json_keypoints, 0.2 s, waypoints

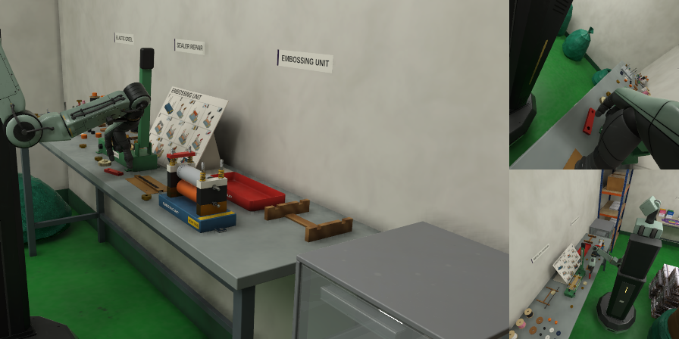R 13 434 62, -2 11 -99, -99 -16 1, 65, tips 19 -1 148, 19 113 150, 8 53 89, -13 48 80. Base. Camera 1737 -220 534, -79 55 -26, 57 82 3
{"arm": {"points": [16.2, 420.6, 181.3, 55.1, 440.8, 61.9, -28.5, 427.5, 62.4], "thumb": [19.2, -1.0, 148.3], "index": [19.3, 112.6, 149.5], "middle": [8.2, 52.8, 89.3], "ring": [-13.5, 48.2, 79.6]}, "base": [0.0, 0.0, 0.000]}

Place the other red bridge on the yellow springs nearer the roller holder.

{"arm": {"points": [-26.2, 416.7, 182.1, 9.8, 441.7, 62.6, -72.5, 420.4, 63.5], "index": [19.3, 112.5, 149.5], "middle": [8.2, 52.8, 89.4], "ring": [-13.5, 48.2, 79.7]}}
